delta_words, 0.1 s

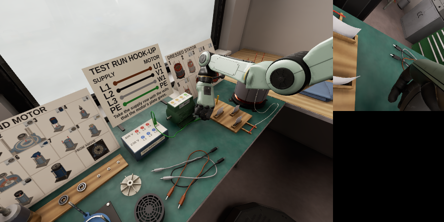R 137 519 564, -26 96 7, 5 9 -99, 11, tips 22 35 129, 23 78 131, 8 52 90, -13 48 80. Camera 1362, -4 65 76, 100 7 0

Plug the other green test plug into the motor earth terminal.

R left 2 down 5 away 1 tipaway 0 close 1t500500500m500500500r500500500
